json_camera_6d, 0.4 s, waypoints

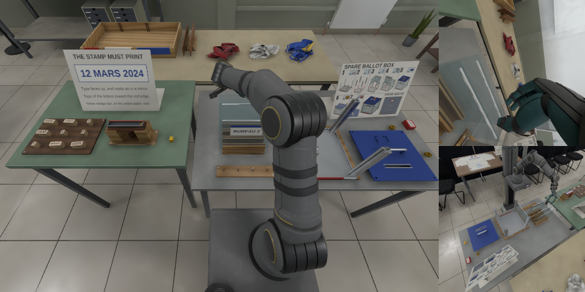R 94 -224 759, 50 43 75, -1 -87 50, 24, tips 13 21 105, 18 58 106, 3 57 106. Base. Head 0 56. Camera 819, 0 -56 -83
{"arm": {"position": [0.094, -0.224, 0.759], "rotation": [-0.864, 0.256, 0.434, -0.005, -0.866, 0.500], "gripper": 0.024, "thumb": [0.013, 0.021, 0.105], "index": [0.018, 0.058, 0.106], "middle": [0.003, 0.057, 0.106]}, "base": [0.000, 0.000, 0.000], "head": [-0.001, 0.978]}

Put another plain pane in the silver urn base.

{"arm": {"position": [0.094, -0.226, 0.760], "rotation": [-0.866, 0.252, 0.433, -0.004, -0.867, 0.498], "gripper": 0.023, "thumb": [0.013, 0.021, 0.105], "index": [0.018, 0.058, 0.106], "middle": [0.003, 0.056, 0.105]}, "base": [0.068, 0.000, -0.004], "head": [-0.002, 0.978]}
